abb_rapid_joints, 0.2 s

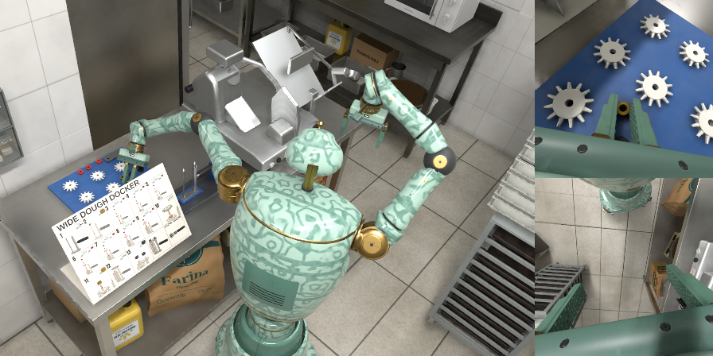R joints 158 22 -92 87 -91 141 -161, 338 -85 459, 0 0 -100, 0 100 0, 110. L joints 107 43 119 65 -134 -80 -50, 131 715 25, -67 -9 -74, -14 99 0, 17. Torso joints 267. Base. Camera -979 -215 1498, 67 22 -71, 40 -91 11
T_ROB_R: MoveAbsJ [157.8,22.5,-91.8,87.3,-90.9,141.4,-160.9], vmax, fine, tool0;
T_ROB_R: g_MoveTo 110.0;
T_ROB_L: MoveAbsJ [106.9,43.2,119.2,64.9,-134.1,-79.7,-50.2], vmax, fine, tool0;
T_ROB_L: g_MoveTo 17.2;
Set_torso [267.0];
Set_base [0.0,0.0,0.0];

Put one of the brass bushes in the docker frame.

T_ROB_L: MoveAbsJ [109.7,41.7,116.2,67.4,-134.0,-80.1,-51.6], vmax, fine, tool0;
T_ROB_L: g_MoveTo 13.3;
